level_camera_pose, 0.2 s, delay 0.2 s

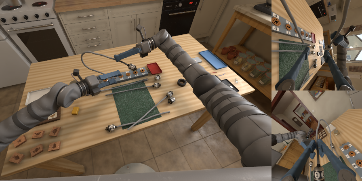R -91 385 502, -91 17 -38, -24 52 82, 6. L -105 458 438, 67 32 67, 49 -87 -7, 54. Camera 619, 0 79 61, 100 0 0
R477596375409517462476552582006 L474614359567532567549413493054

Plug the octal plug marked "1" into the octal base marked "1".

R477596375409517462476552582000 L479610357578527557554424464054
